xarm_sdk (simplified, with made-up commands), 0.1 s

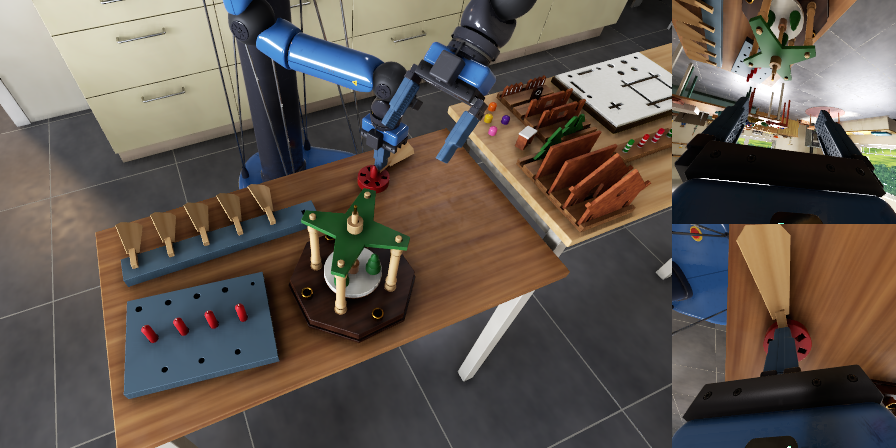R 410 -127 766, -1 0 -100, 100 1 -1, 0. L 592 -310 1075, -6 -69 -72, 100 -9 0, 94. Base. Camera 836 -762 1512, -41 45 -79, 75 66 -1
right.set_servo_cartesian([409.9, -126.7, 766.3, -179.7, 0.1, 90.6])
right.set_gripper_position(0)
left.set_servo_cartesian([592.3, -310.0, 1074.6, -179.7, 43.7, 85.3])
left.set_gripper_position(850)
base.move(0.0, 0.0, 0.0)

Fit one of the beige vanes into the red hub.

right.set_servo_cartesian([409.2, -128.8, 782.0, -179.7, 0.1, 91.1])
right.set_gripper_position(298)
left.set_servo_cartesian([591.6, -309.9, 1075.5, -179.8, 43.7, 85.2])
base.move(0.1, 0.0, 0.0)
